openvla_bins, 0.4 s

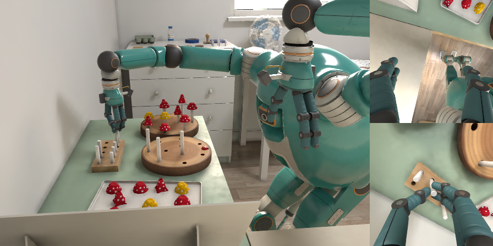R -249 15 1131, 1 93 37, 71 26 -66, 0, tips 0 -9 146, 12 9 147, -12 8 147. L 224 10 683, 1 93 37, -27 -35 90, 126, tips 0 75 145, 12 -74 147, -12 -74 147. Base. Camera 528, -1 -93 -37

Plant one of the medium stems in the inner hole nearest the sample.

185 103 112 128 128 128 0 128 128 128 128 128 128 128 128 128 128 128 128 128 128 128 255 128 128 128 128 128 128 128 128 128 128 128 128
